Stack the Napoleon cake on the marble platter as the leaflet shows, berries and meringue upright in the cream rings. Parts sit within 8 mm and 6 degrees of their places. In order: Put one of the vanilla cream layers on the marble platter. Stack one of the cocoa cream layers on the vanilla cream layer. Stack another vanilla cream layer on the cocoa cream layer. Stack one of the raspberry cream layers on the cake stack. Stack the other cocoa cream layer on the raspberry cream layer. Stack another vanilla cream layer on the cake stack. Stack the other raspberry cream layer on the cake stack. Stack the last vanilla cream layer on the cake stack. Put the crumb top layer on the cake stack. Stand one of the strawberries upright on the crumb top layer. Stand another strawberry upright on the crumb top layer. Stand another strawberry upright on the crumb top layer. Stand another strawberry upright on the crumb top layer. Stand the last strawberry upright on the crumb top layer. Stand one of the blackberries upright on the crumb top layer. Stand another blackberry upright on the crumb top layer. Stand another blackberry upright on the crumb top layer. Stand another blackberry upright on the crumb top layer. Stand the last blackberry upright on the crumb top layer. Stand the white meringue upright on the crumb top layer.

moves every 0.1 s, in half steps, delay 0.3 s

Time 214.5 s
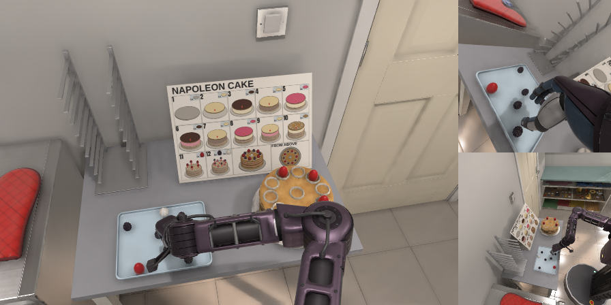C549 R457704353500600500447500585035t513515605i520563605m505564606r492534555l482532550e537649333

R465538487
R487530494
R496518498
hold
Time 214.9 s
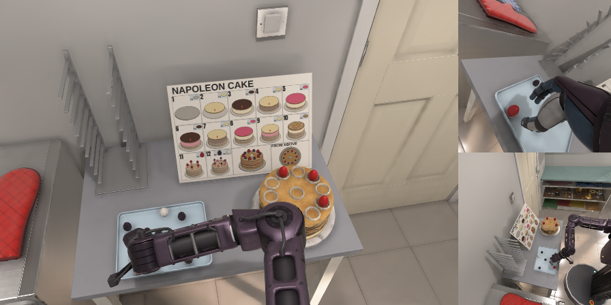C549 R439711349500600500447500585035t513515605i520563605m505564606r492534555l482532550e519655335

hold
hold
hold
hold
